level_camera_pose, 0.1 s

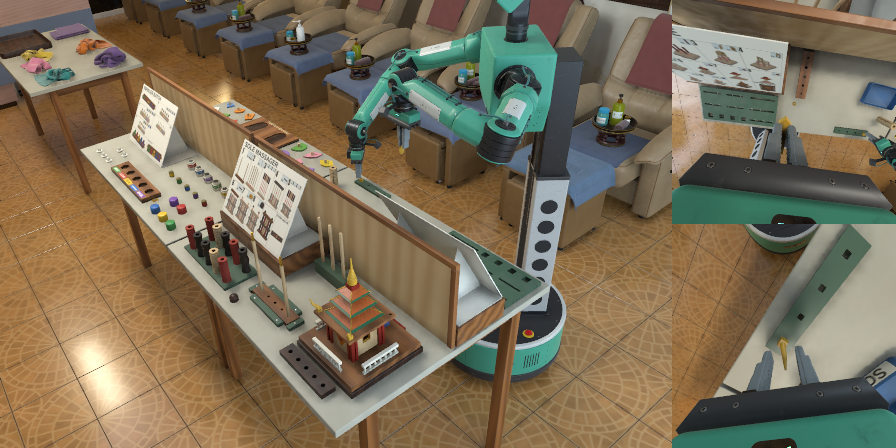R 15 1291 2243, 1 100 0, -15 0 -99, 32. L 158 888 1715, 1 100 1, -56 0 83, 8. Base. Camera 2166, -4 57 82, 100 7 0
R504823811501600500485500401032 L540722679501600501444500583008 B500500500

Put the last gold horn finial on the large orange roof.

R504827811501600500485500401032 L540722679501600501444500583000
